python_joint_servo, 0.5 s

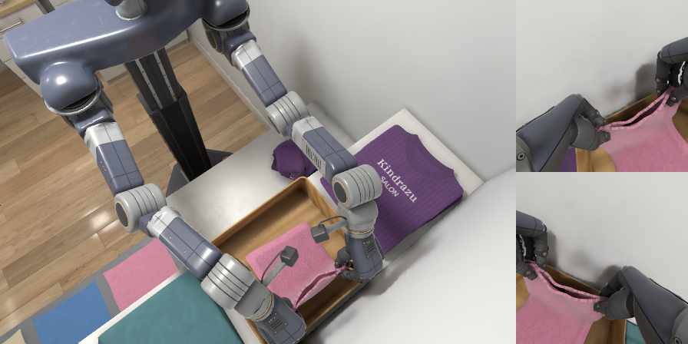R joints 1 89 -30 29 36 -74 19, 755 -77 550, 1 26 -97, 100 1 1, 0, tips 14 36 126, 18 52 126, 4 51 127, -13 47 122, -28 49 110. L joints -4 88 -14 28 21 -76 16, 755 65 549, 0 -26 -97, -100 1 0, 1, tips 14 -34 126, 20 -50 125, 5 -51 126, -13 -47 121, -28 -49 109. Torso joints 769. Base. Camera 690 -120 1286, -30 21 -93, 58 81 0
right.servo_j([0.013, 1.559, -0.520, 0.510, 0.631, -1.296, 0.335])
right.gripper.move(0.000)
right.move_thumb(0.014, 0.036, 0.126)
right.move_index(0.018, 0.052, 0.126)
right.move_middle(0.004, 0.051, 0.127)
right.move_ring(-0.013, 0.047, 0.122)
right.move_little(-0.028, 0.049, 0.110)
left.servo_j([-0.076, 1.542, -0.243, 0.488, 0.360, -1.324, 0.288])
left.gripper.move(0.001)
left.move_thumb(0.014, -0.034, 0.126)
left.move_index(0.020, -0.050, 0.125)
left.move_middle(0.005, -0.051, 0.126)
left.move_ring(-0.013, -0.047, 0.121)
left.move_little(-0.028, -0.049, 0.109)
torso.move(0.769)
base.move(0.000, 0.000, 0.000)

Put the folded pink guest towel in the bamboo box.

right.servo_j([0.068, 1.436, -0.536, 0.768, 0.596, -1.362, 0.431])
right.move_thumb(0.018, 0.066, 0.115)
right.move_index(0.019, 0.037, 0.120)
right.move_middle(0.005, 0.042, 0.122)
left.servo_j([-0.045, 1.403, -0.248, 0.742, 0.351, -1.395, 0.314])
left.gripper.move(0.000)
left.move_thumb(0.017, -0.062, 0.115)
left.move_index(0.020, -0.037, 0.120)
left.move_middle(0.005, -0.043, 0.122)
